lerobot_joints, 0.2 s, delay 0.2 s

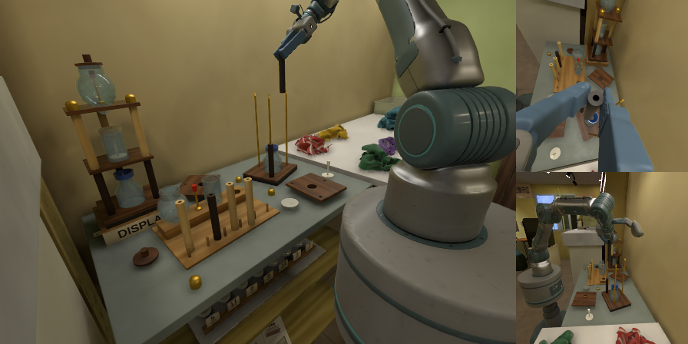R joints 14 36 59 47 98 73, 657 32 485, -3 75 -66, 100 6 2, 19. Torso joints 197. Base. Camera -227 411 453, 87 -27 -41, -32 -95 -6
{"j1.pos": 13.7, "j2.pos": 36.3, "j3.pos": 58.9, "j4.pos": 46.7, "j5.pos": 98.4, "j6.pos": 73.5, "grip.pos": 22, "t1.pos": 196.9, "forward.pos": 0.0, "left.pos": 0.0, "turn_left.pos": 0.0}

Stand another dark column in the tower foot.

{"j1.pos": 17.4, "j2.pos": 37.9, "j3.pos": 53.0, "j4.pos": 49.8, "j5.pos": 88.2, "j6.pos": 88.8, "grip.pos": 11, "t1.pos": 196.9, "forward.pos": 0.1, "left.pos": 0.0, "turn_left.pos": 0.0}
